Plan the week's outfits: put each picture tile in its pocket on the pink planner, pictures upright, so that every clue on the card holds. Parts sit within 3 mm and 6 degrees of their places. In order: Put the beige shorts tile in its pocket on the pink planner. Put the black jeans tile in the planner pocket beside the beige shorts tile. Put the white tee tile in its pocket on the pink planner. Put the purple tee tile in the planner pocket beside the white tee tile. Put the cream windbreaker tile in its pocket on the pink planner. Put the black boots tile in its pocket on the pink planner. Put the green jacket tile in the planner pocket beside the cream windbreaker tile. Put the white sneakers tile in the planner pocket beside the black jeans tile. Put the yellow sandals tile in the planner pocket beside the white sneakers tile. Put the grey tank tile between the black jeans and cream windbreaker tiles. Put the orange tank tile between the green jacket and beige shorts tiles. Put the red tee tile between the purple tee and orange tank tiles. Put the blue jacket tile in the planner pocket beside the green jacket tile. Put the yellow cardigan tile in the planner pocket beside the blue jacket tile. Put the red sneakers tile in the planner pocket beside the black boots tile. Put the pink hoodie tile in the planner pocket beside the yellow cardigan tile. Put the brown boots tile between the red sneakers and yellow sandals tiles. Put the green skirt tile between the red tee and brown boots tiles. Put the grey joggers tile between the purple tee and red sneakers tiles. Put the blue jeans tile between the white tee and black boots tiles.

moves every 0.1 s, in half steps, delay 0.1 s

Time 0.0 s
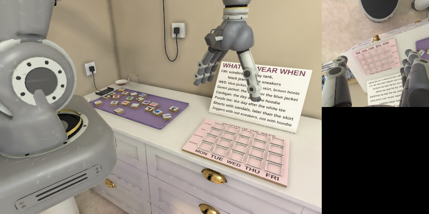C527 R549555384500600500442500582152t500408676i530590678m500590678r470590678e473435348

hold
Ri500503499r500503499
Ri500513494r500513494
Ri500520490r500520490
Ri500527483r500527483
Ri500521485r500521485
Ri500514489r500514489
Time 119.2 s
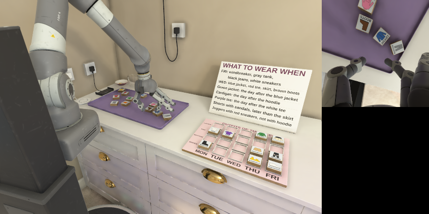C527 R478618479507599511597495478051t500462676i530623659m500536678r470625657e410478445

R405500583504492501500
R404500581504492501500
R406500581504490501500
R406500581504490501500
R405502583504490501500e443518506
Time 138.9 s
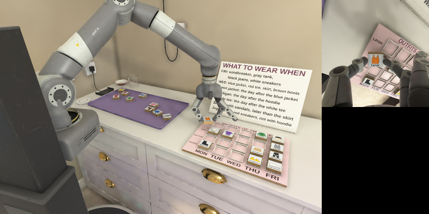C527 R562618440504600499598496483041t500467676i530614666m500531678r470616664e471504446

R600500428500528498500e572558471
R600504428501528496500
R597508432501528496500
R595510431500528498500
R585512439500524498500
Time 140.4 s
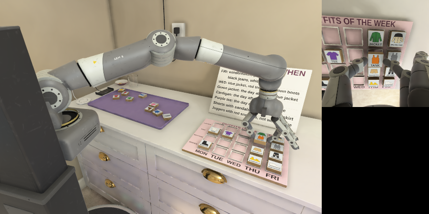C527 R601623412505600497585494447041t500467676i530614666m500531678r470616664e501534424

R498518500
R498514500
R500510500
R500508502
hold
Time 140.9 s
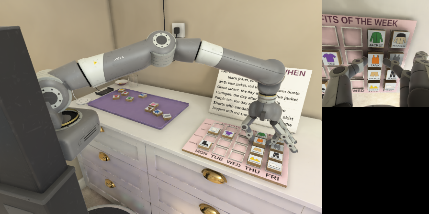C527 R600627412506600498585494447041t500467676i530614666m500531678r470616664e501535424

R500502500
R500502500
hold
hold
hold
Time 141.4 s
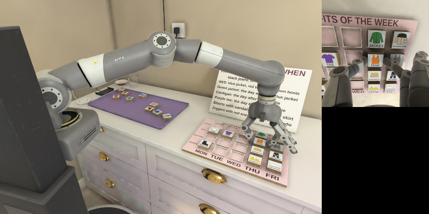C527 R600628412506600498585494447041t500467676i530614666m500531678r470616664e501536424

hold
Rt500501500i500505496m500498500
R498502500t500501500i500502499m500499500
R498500500t500499500i500501500m500501500
R500496500t500498500m500502500
R500492500t500496500i500499501m500503500
R498488502t500496500m500503500
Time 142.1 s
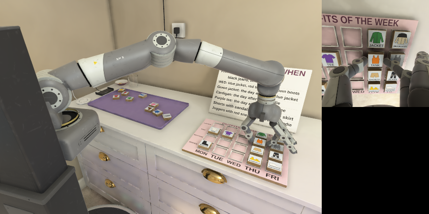C527 R600627412506600498585494447045t500465676i530614666m500534678r470616664e501535424

R490478506500496500500i500504496r500503497
R480472514500492500500t500498500i500508494r500506495
R463472529500486500500i500509493r500507494
R445476543500480500500t500499500i500507494e456446552
R423480561500474500500r500503497
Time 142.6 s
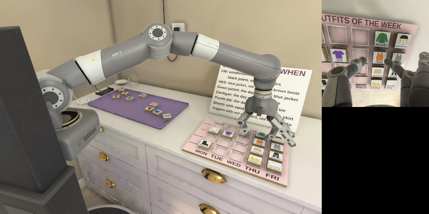C527 R592621418506600499590494456050t500462676i530622659m500536678r470623659e494524432

R408484572498468502500i500503498
R400488578498464502500i500505496
R398494578500464502500i500503497r500501499
R398498578499464504500i500501499
R400498578497464503500i500501499
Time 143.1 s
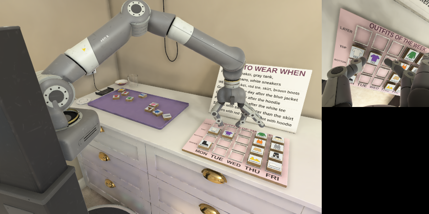C527 R566618439507600501599493487050t500462676i530623659m500536678r470624657e473505445

R400500578499464504500
R400500578500466502500
R401500576500466502500e432464520
R400500578500464502500
R402500578500464502500
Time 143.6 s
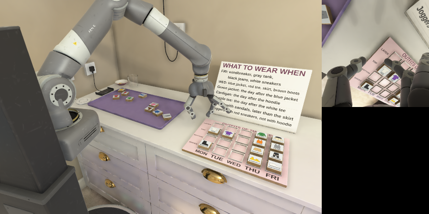C527 R541618458506600502598494518050t500462676i530623658m500536678r470624657e454493449

R401500576500464502500
R400500578498464502500
R400500578498466502500
R400500578500466502500
R401500576500464502500
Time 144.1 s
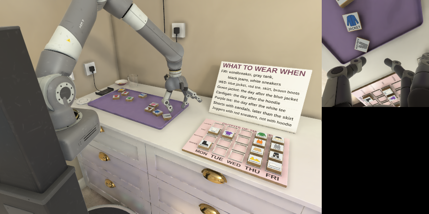C527 R513618480504600503586495550050t500462676i530623658m500536678r470624657e438486450

R403500577500464502500e449492509
R403500577500464502500
R400500578500464502500
R401498576500466502500
R401500576500466500500
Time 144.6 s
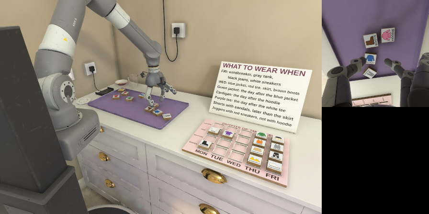C527 R483618503502600504561496579050t500462676i530623658m500536678r470624657e424484452

R402500578500464500500
R400500578500464502500
R403500577500466502500
R403500577500466500500e459518519
R400500578500464500500e458520521
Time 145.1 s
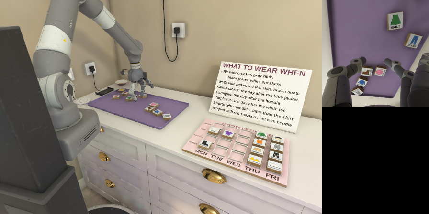C527 R459618522501600503535496594050t500462676i530623658m500536678r470624657e414487457

R400502578500464500500e466522523
R403506577502464500500e470526526
R403510575502466500500
R408512572500468500500
R423516559500472500500
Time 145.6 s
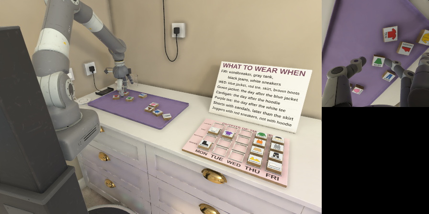C527 R429620545500600503499497600050t500462676i530623658m500536678r470624657e405496465

R443518545502478502500
R465514527502488502500
R482510514502494500500
R490506506
hold
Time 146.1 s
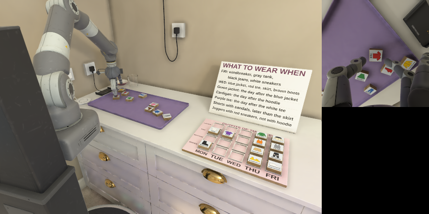C527 R419624552500600503487497599050t500462676i530623658m500536678r470624657e402501469

hold
hold
R502512500
R502522500
R500526500
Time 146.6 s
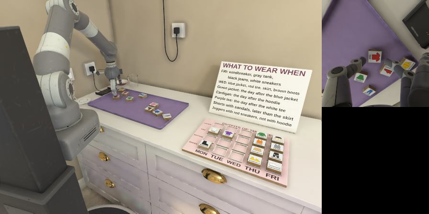C527 R420625552499600504487496599050t500462676i530623658m500536678r470624657e402502469

R500524498
R500518498
R502510500
R500504500
hold
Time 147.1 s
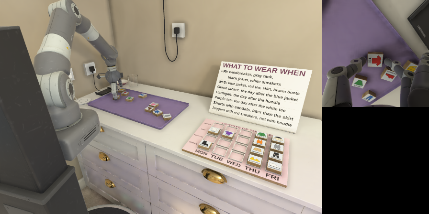C527 R420630552499600504487496599050t500462676i530623658m500536678r470624657e403504471

hold
R500500500
Rt500504500i500501499m500496500
Rt500505500m500495500
Rm500495500
Rt500505500m500495500
Rt500500501m500499500
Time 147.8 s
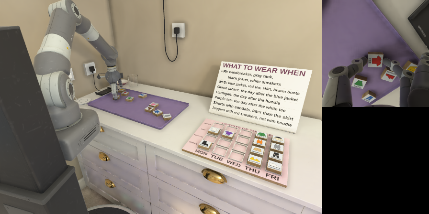C527 R420630552499600504487496599041t500467676i530623659m500531678r470624657e403504471

Rt500501500i500501499m500497499r500498502
R500498500i500499501r500497503
R500492500t500503499i500498501m500496499r500496504
R502482498500502500500i500499501r500495505
R510472494i500499501r500494505
R520466486500502500500i500496503r500497502
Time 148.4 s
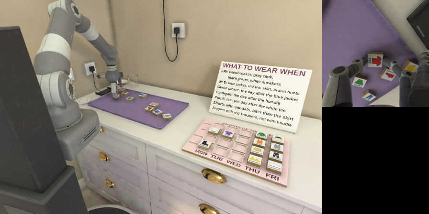C527 R420628552499600504488496599041t500466676i530621660m500531678r470620661e403502469

R538468470500504500500i500499501
R555470457500506500500r500499501
R575474441498510500500i500499500
R590480428498512500500i500499500e530462466
R598488422500510500500r500499500e534464467
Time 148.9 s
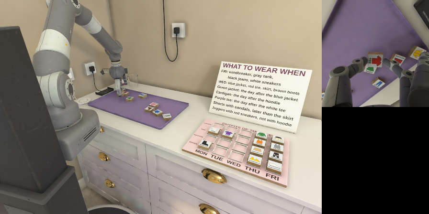C527 R435620541500600504494496600041t500467676i530618663m500531678r470617664e409492461

R600492422500510500500i500498502r500501499
R599496424498512500500r500500499
R600500422498512500500
R598500422498512500500
R597500423498512500500i500501499r500500501
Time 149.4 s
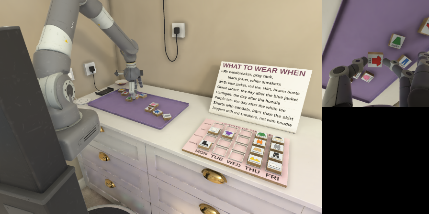C527 R462618519500600504504496600041t500467676i530616665m500531678r470615664e422484453

R597500423500512500500
R597500423500512500500
R598498422498512500500i500499500r500501499e543496483
R598500422498512500500r500503497e542500485
R597500423498512500500e547502484
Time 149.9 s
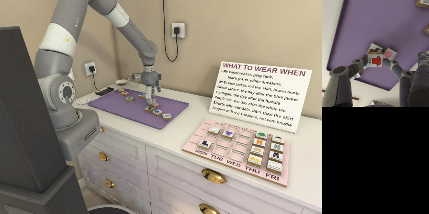C527 R489618498500600504516496599041t500467676i530616664m500531678r470616664e435483447

R600500422500512500500r500499500e551504485
R600500422500512500500e551508483
R597500423500512500500e553510483
R597498423500510498500e553512483
R600498422500510498500
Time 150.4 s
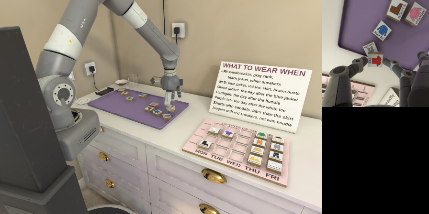C527 R516618476501600504527496596041t500467676i530615664m500531678r470616664e449485443

R598500422498512500500
R597500423498512500500
R597500423500512498500
R598500422500512498500
R598500422500512498500
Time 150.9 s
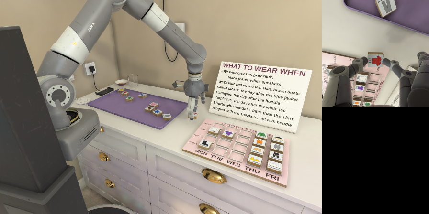C527 R544618455501600503537497593041t500467676i530615664m500531678r470616664e466492437

R597500423500512500500
R597502423500512500500
R597504423500512498500e565552474
R595508425500510498500
R590512430500510498500
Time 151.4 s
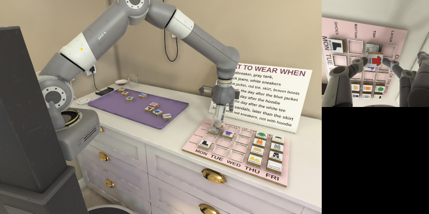C527 R571619434501600503547497588041t500467676i530615664m500531678r470616664e484505429

R575516439500510498500
R557516455500506498500
R535512473500504498500
R520508486
R508504494
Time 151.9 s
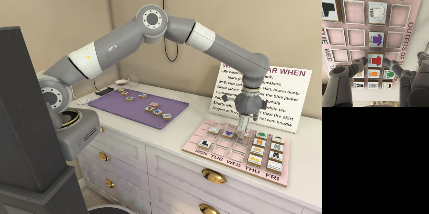C527 R587623421501600503553497585041t500467676i530615664m500531678r470616664e495517422

hold
R500500502500500498500
hold
hold
R500506502
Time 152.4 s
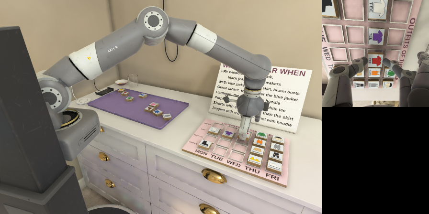C527 R587623420502600503553496585041t500467676i530615664m500531678r470616664e495516422

R500514502
R500516502502500502500
R500514500
R500512498
R500510500
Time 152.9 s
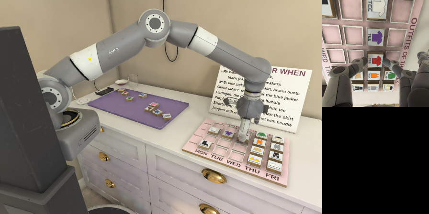C527 R587627421501600504553496585041t500467676i530615664m500531678r470616664e496519421

R500506500
hold
hold
R500500500498500500500
R500498500498500502500
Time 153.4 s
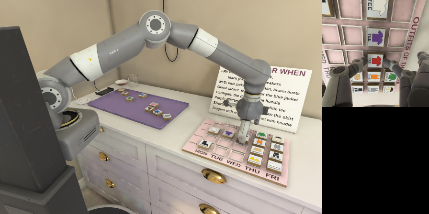C527 R587628421501600503553497585040t500466676i530615664m500530678r470616664e496519422

R500498500498500502500
R500500500498500502500
hold
R500502500
R500504500
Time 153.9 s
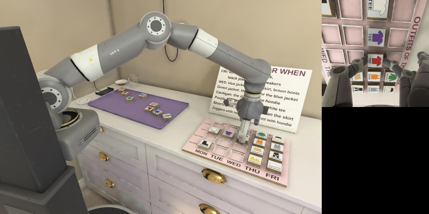C527 R587628421500600502553499585041t500466676i530615664m500530678r470616664e496520422

hold
hold
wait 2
R498504502t500501500m500499500
Rt500501500m500499500
Rt500499500m500502500
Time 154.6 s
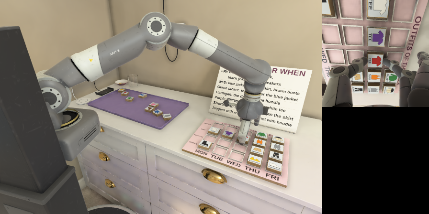C527 R587628421500600501553499585041t500466676i530615664m500531678r470616664e496520422

R500498500t500497500m500503500
R500494500t500495500m500504500
R498486500t500496500
R490476506t500498500i500505497m500502500r500504497
R480470514i500507495r500506495
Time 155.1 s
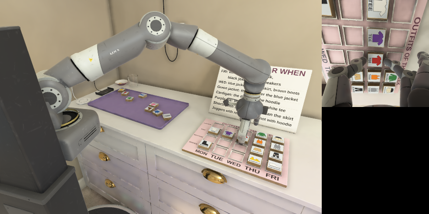C527 R587626421500600502553499585049t500462676i530615664m500535678r470616664e495518422

R463472527500504500500i500506495m500501500r500507495
R444474541500506500500i500504496r500505496
R421478558500508500500e440442548
R404482571500510500500i500502498r500501499
R399488576498510500500
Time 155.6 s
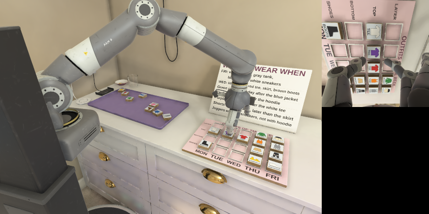C527 R572620432501600502557498582050t500462676i530623658m500536678r470623658e481503432

R397494573498508502500
R397498573500508502500i500501500
R399498576500510502500
R397498575500510500500
R399500576500510500500
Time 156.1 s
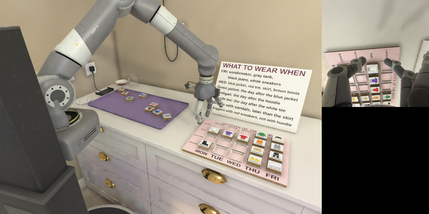C527 R543618453502600502565498576050t500462676i530625656m500536678r470625657e460491441

R399500574502510502500e428478529
R399500574502508502500
R397502575500508500500
R397504575500510500500
R401510574500510500500
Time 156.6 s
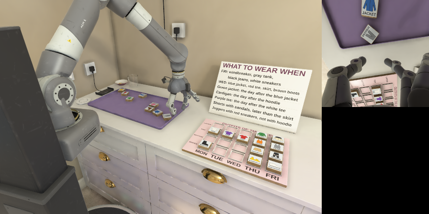C527 R515618474503600503571496570050t500462676i530625657m500536678r470625657e440485448

R408512570500508500500
R422516556500506502500
R439518542500506502500
R463516527
R480510516
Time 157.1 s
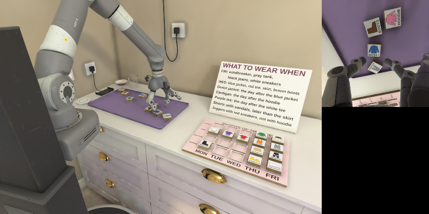C527 R493623489503600502576497564050t500462676i530625657m500536678r470625657e429486453

R492504506502500500500
hold
R500500498
hold
R500502500
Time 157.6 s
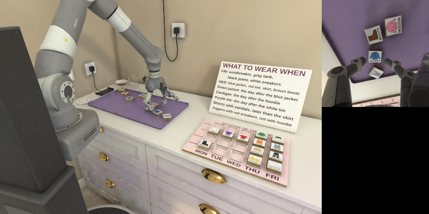C527 R492624490502600503576496564050t500462676i530625657m500536678r470625657e429486453

R500512500
R500522500
R500528500500498500500
R502524498
R502518498
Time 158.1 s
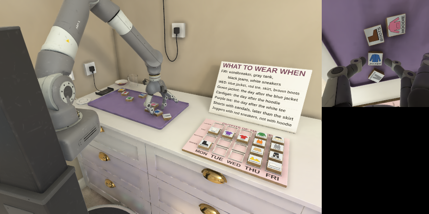C527 R493629490502600502576497565050t500462676i530625657m500536678r470625657e431488455

R500512500
hold
R500500500
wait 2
Rt500505500m500495500
hold
